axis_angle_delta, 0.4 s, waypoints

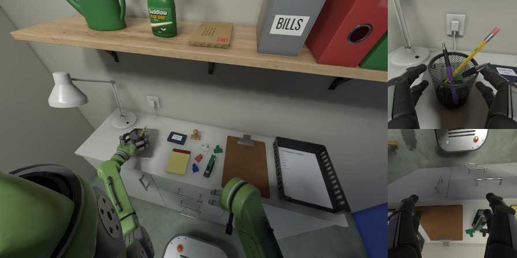R 305 -71 110, 23 -5 -97, 4 100 -4, 126, tips 18 -74 147, 18 74 147, -18 74 147, -18 -74 147. L 519 459 82, 93 11 -34, 12 -99 0, 100, tips 19 58 147, 18 -58 147, -18 -58 147, -18 58 147. Camera 107 21 729, 65 17 -74, 26 -97 0

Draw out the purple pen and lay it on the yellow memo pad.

right position: 0.0 0.0 0.0
left position: -4.9 -0.6 1.6; gripper: 10.1; thumb: 0.0 0.0 0.0; index: 0.0 0.0 0.0; middle: 0.0 0.0 0.0; ring: 0.0 0.0 0.0
